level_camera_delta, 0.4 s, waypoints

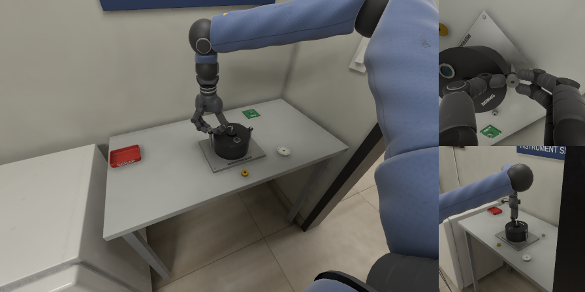R -39 468 600, 1 100 0, -91 0 41, 17, tips 0 -22 159, 15 18 160, -15 18 160. Base. Head -13 43. Camera 569, 0 68 73, 100 0 0

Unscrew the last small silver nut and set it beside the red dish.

R500500500500527500483t500505497i500494498m500494497 B500501500
